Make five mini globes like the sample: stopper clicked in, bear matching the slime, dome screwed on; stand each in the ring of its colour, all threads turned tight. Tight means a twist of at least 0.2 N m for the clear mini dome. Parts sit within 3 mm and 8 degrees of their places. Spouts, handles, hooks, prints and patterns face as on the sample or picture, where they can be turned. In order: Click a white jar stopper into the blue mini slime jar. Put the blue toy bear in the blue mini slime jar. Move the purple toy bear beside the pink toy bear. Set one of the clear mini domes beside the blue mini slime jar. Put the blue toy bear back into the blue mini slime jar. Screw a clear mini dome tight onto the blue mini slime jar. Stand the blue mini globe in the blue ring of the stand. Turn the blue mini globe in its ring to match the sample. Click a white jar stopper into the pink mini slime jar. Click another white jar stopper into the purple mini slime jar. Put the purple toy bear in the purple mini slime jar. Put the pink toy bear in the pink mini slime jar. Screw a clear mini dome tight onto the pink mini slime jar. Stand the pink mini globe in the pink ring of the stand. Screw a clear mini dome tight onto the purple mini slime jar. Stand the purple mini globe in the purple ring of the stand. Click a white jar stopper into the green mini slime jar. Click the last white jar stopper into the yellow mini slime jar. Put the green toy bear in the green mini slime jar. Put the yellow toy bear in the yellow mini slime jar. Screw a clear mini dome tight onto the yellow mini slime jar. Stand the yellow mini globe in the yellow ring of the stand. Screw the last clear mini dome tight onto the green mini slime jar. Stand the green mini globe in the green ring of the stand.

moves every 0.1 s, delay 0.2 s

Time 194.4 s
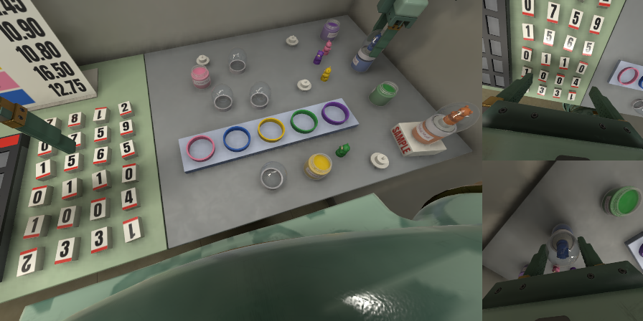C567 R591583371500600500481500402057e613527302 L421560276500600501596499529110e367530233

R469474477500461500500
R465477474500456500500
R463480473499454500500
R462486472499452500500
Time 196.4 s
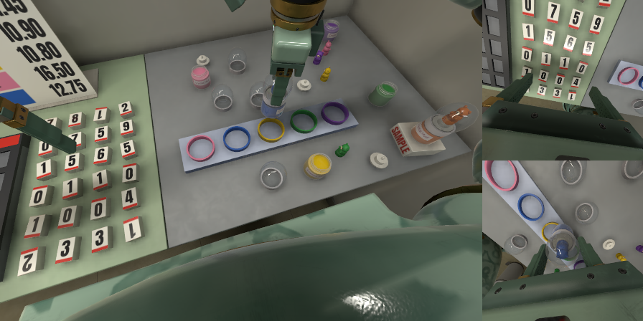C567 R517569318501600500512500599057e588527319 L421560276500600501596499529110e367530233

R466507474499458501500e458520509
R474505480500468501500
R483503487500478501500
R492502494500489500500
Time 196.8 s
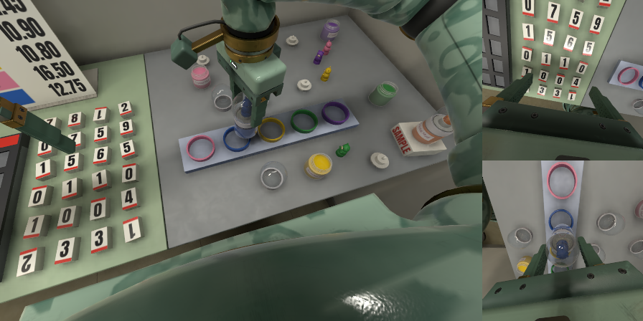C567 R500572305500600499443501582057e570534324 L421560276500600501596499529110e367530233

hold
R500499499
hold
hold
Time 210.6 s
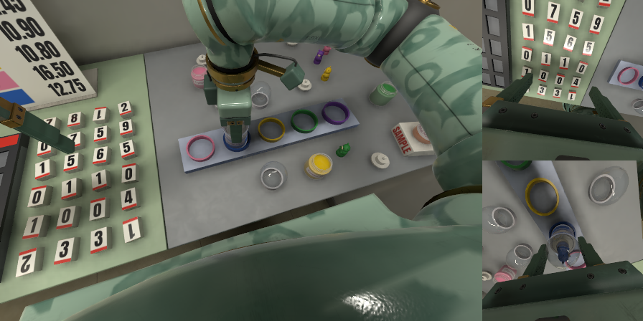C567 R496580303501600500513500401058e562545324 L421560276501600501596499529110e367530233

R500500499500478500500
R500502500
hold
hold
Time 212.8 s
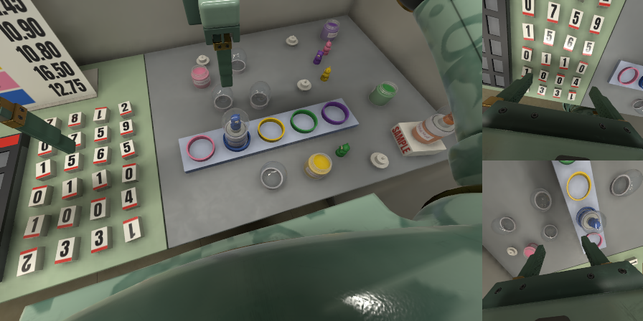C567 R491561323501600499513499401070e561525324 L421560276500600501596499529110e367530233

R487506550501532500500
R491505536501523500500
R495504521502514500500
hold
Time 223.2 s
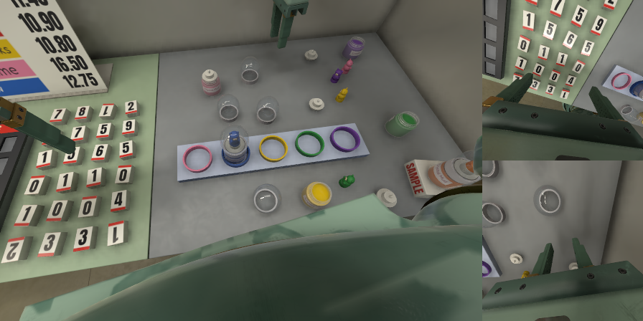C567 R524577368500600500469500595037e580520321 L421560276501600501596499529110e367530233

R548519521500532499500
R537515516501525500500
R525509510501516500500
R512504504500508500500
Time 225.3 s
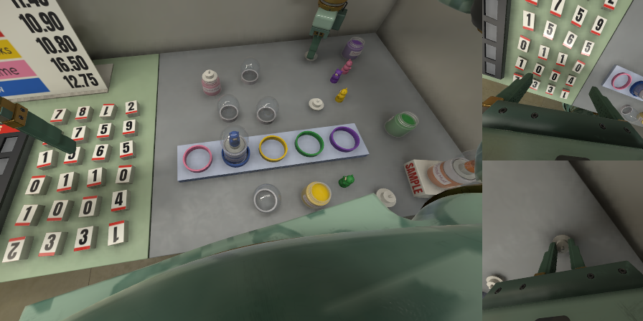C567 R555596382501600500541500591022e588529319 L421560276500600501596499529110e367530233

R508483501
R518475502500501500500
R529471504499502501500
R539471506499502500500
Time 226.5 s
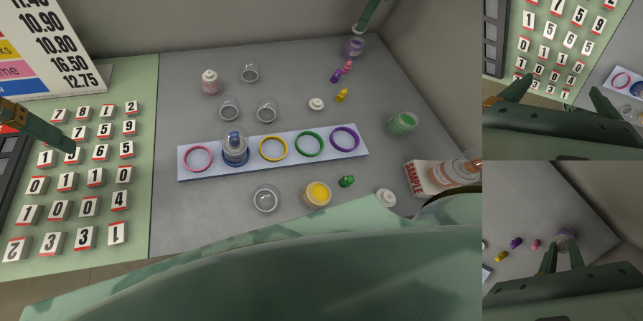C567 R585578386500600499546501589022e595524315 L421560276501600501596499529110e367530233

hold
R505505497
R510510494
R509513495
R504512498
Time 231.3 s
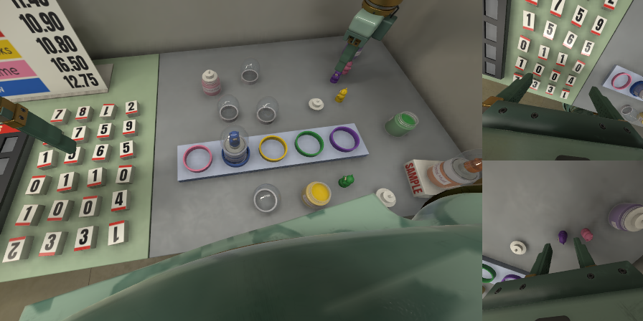C567 R569585357500600500565500576042e614523300 L421560276500600501596499529110e367530233

R500521499
R501525499
R501522499
R500516499
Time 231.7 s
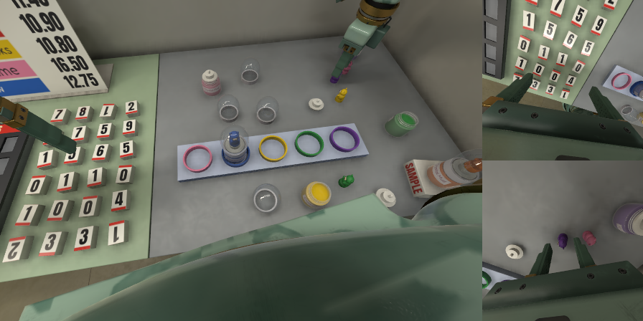C567 R569590357500600500565500576042e614525301 L421560276500600501596499529110e367530233

R500510500
hold
R500501500
hold
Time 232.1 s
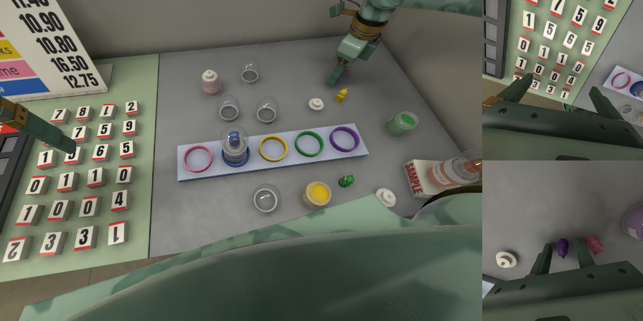C567 R569598357500600500565501576042e614528301 L421560276500600501596499529110e367530233

hold
R500499499500500500460
R500499499500500500460
R500499499500500500460
R500499500500500500479
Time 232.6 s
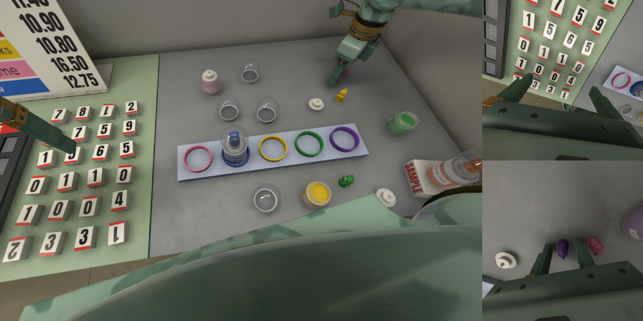C567 R569598357500600500565500576042e614528301 L421560276500600501596499529110e367530233

R500498500
R501493500
R501486501500498500500
R503476504500494500500
R506468509500489499500
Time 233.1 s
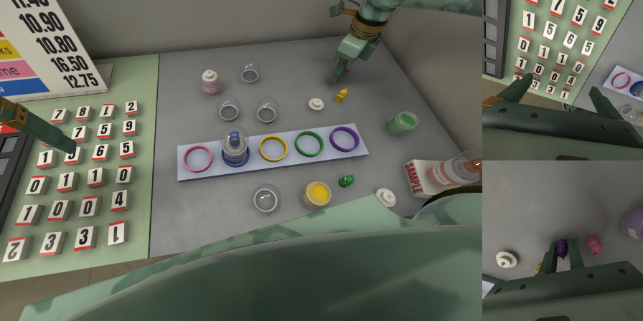C567 R569597357500600500565500576021e614528301 L421560276500600501596499529110e367530233

R511467517500478499500
R516471525500468500500e491492508
R521477533500458500500e487494511
R524483538501452500500
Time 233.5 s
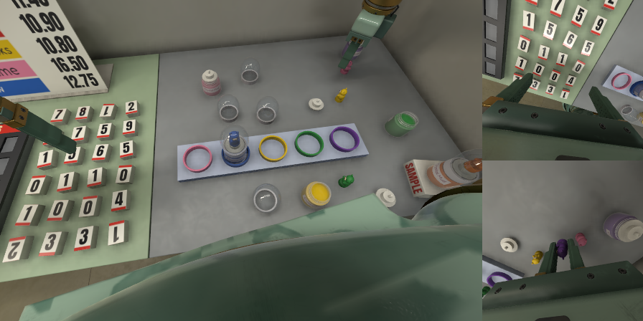C567 R572585361500600500550500586021e613525302 L421560276500600501596499529110e367530233

R525489539501450500500
R524495537501453499500
R518499529501464499500
R512501519501475499500
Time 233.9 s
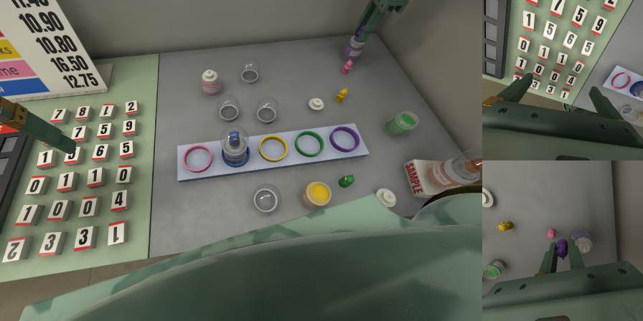C567 R580578374499600499496501600021e606524308 L421560276500600501596499529110e367530233

R506501509501487499500
hold
R501500500501500500500
hold
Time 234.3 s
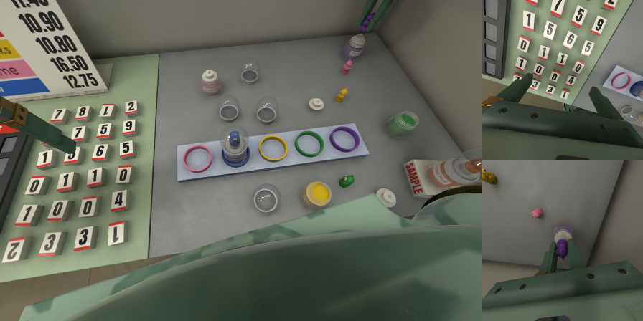C567 R587577384500600499450501587021e598526313 L421560276500600501596499529110e367530233

hold
R502505501
R503511501
R503513501
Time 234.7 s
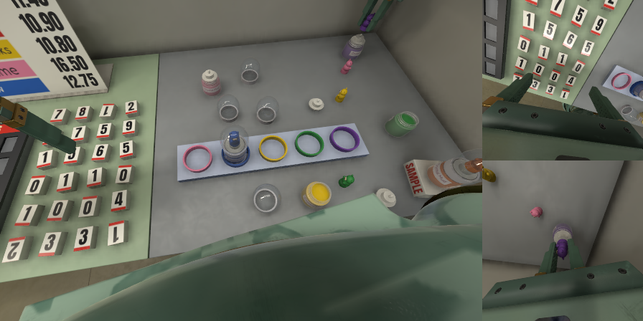C567 R587578385500600500450500587021e599526313 L421560276500600501596499529110e367530233

R502510500
R500506500
R500504499
hold
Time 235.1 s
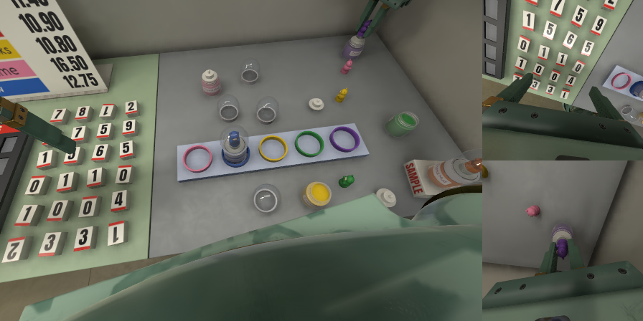C567 R588582385500600500450500587021e599528313 L421560276500600501596499529110e367530233

hold
hold
R500500500500500500521
hold
hold
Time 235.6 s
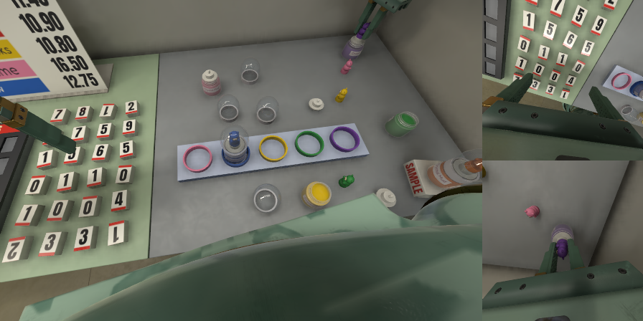C567 R588583385500600500450500587021e599529313 L421560276500600501596499529110e367530233

hold
R500496499
R500491499
R500482499
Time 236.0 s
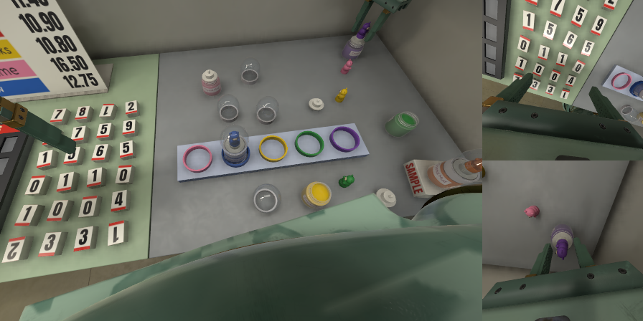C567 R588583385500600500450500587042e599529313 L421560276500600501596499529110e367530233

R500474498
R497472492
R492477483e514486490
R489490475
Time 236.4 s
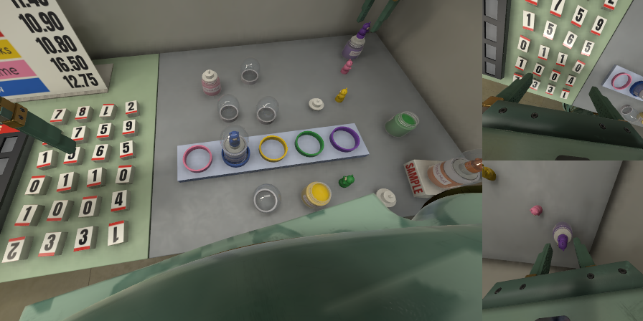C567 R588575385500600500450500587042e599526313 L421560276500600501596499529110e367530233

R487508469
R487522469
R488531472
R491530479
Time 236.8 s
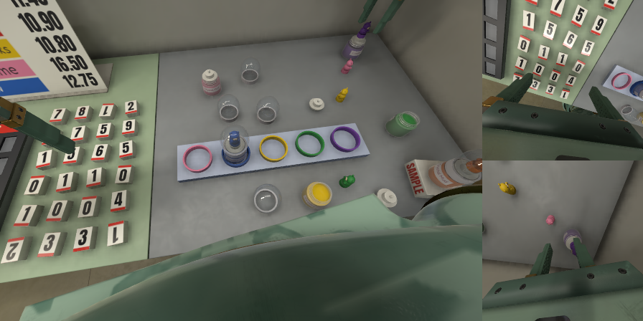C567 R583574374501600501450500587042e607523307 L421560276501600501596499529110e367530233

R494523485
R496513491499501501500
hold
hold
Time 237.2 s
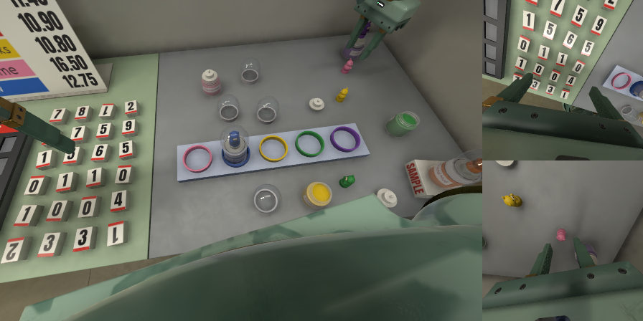C567 R580584366500600500450500587042e613527302 L421560276501600501596499529110e367530233

hold
R500511499
R500522499
R500526499
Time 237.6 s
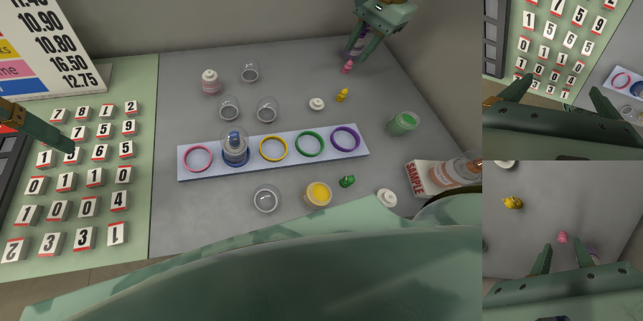C567 R579585366500600500451500587042e613528302 L421560276500600501596499529110e367530233

R500522500
R500516500
R500510500
hold
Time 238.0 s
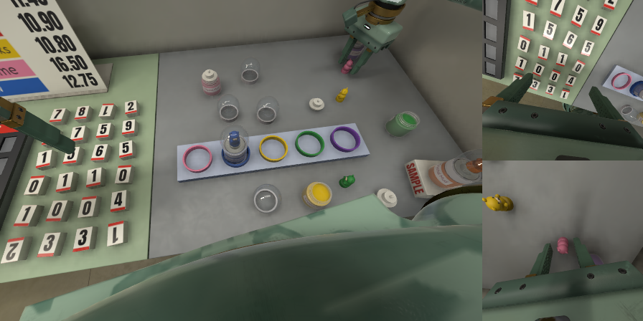C567 R579595366500600499451501587042e613531302 L421560276500600501596499529110e367530233

hold
R500499499
hold
R500500499500500500460
R500499499500500500460
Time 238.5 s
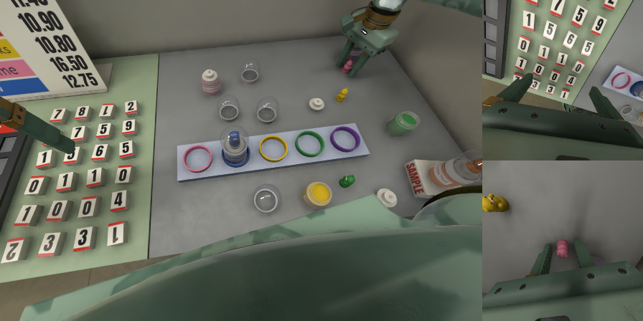C567 R579597366500600500451500587042e613532303 L421560276500600501596499529110e367530233

R501499500500500500460
R501499500
R500499499
R498494499
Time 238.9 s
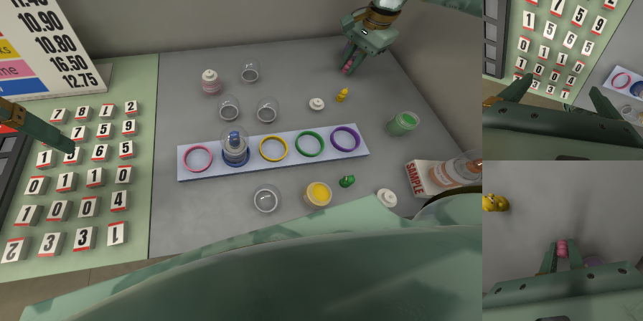C567 R580597366500600499451500587020e613532302 L421560276500600501596499529110e367530233

R495488499500501499500
R486482498500505499500
R476479495500510500500e493487506
R464479493500514500500
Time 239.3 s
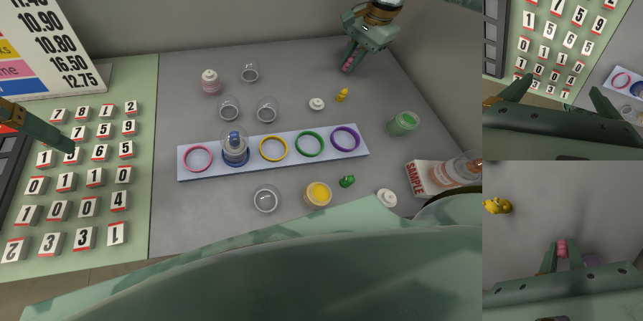C567 R578594365500600499452501588020e613532303 L421560276500600501596499529110e367530233

R456480492500517500500
R453482491500519500500
R452483491500519500500
R452484491500519500500
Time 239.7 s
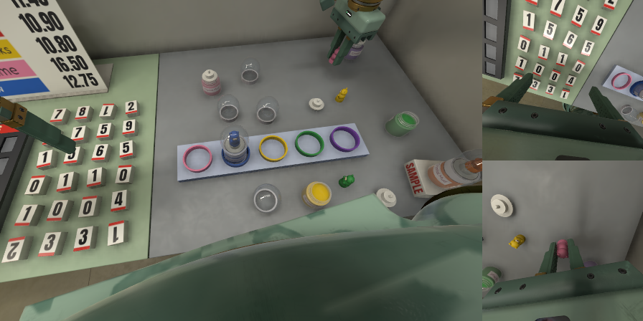C567 R562586363501600500472500596020e608527306 L421560276500600501596499529110e367530233

R452484491500519501500
R451485491500519501500
R451486491500519501500e468480513
R451486491500519500500e465480512
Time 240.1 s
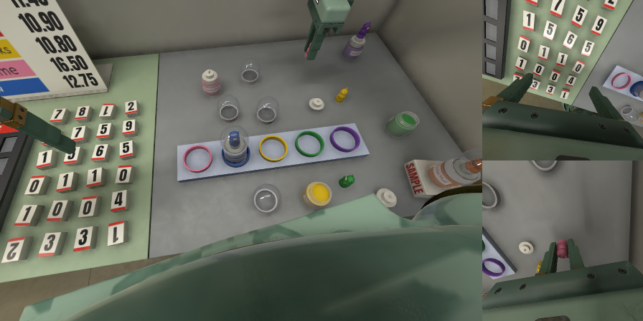C567 R545580360501600500496500600020e599521312 L421560276500600501596499529110e367530233

R451487491500520500500e463483511
R451490491500520501500e462487510
R451493491500520501500e460487508
R451497490500519501500
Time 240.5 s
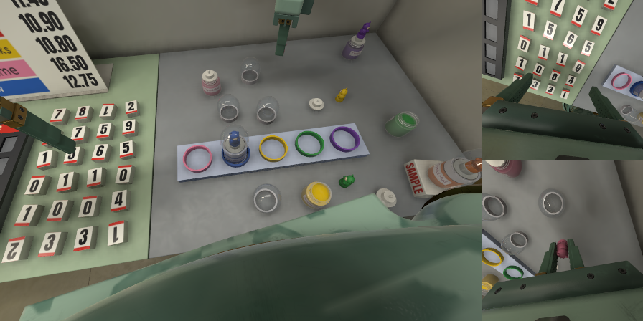C567 R521574356501600500527500596020e584513318 L421560276500600501596499529110e367530233

R451501490500519500500
R451504491500520500500
R451506491500520501500
R452506491501518501500
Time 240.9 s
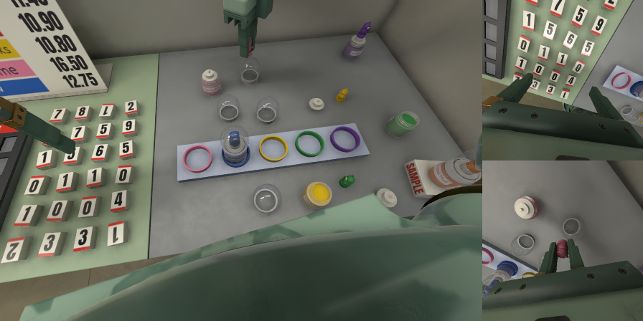C567 R501574352501600499553500585020e567509320 L421560276500600501596499529110e367530233

R456507492501517501500
R467506494500513500500
R479504496500509500500
R490501498
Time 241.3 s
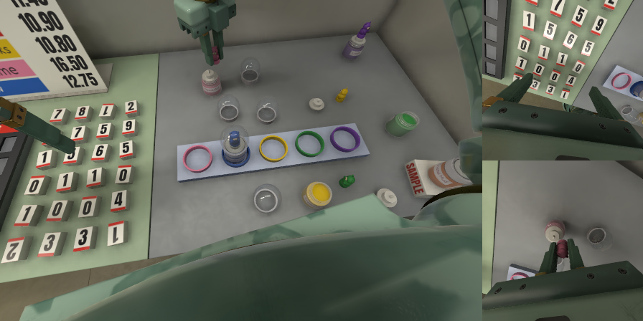C567 R483576350501600500572500570020e548509320 L421560276500600501596499529110e367530233

hold
R500499499500500501500
hold
hold
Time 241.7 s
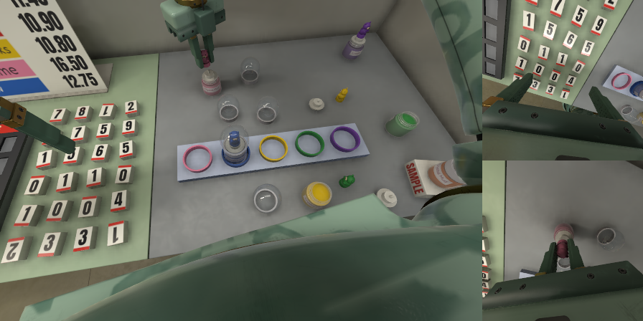C567 R477577349501600500577500564020e542509319 L421560276500600501596499529110e367530233

R502505499
R504511498
R503512498
R501509499e499501500
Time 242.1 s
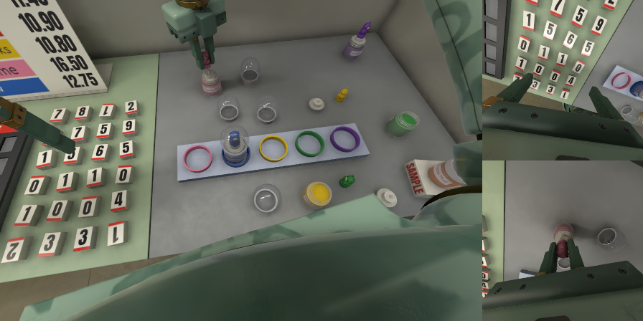C567 R478579348500600500577500564020e543510320 L421560276501600501596499529110e367530233

R500507500
R500504500
hold
hold
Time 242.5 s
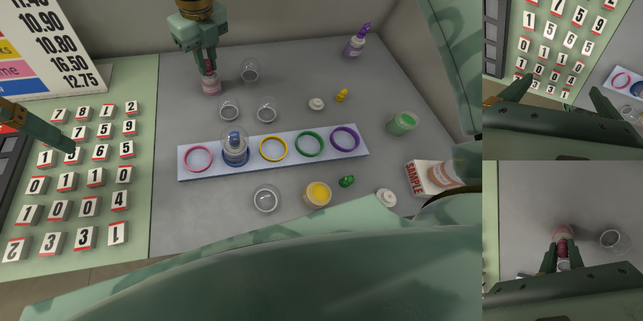C567 R478583348500600500577500564020e543511320 L421560276500600501596499529110e367530233

R501500499501500500540
R501500499501500500540
R500500499500500500540
R500499500500500500522
hold
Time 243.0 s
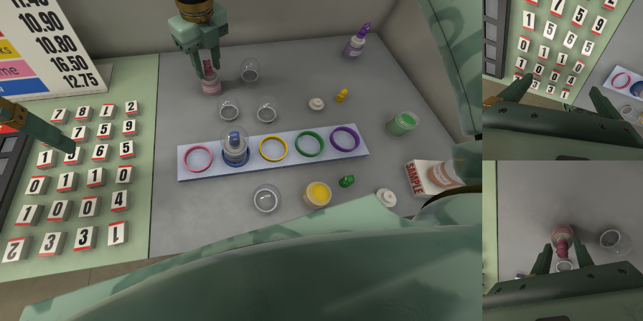C567 R478583348500600501577500564056e543511320 L421560276501600501596499529110e367530233

hold
hold
R502494500500498500500
R504488501500495500500
R507478502500490500500
